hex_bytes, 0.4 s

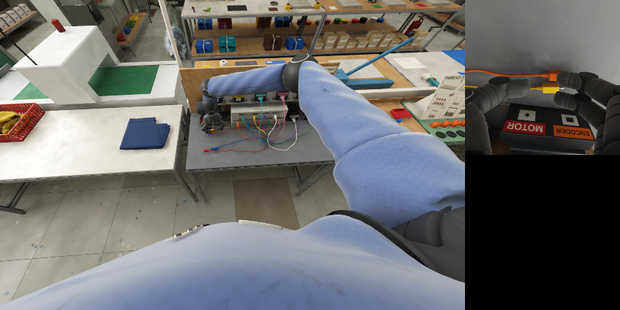R -130 843 719, -2 99 14, -99 0 -16, 32, tips 0 -28 159, 15 27 160, -15 27 160. Base. Camera 878, 0 85 52, 100 0 0

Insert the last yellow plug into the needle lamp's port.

84C7F88F57FA7FF7D2E3C8008587C98007AD7D88007AF7D8800800800
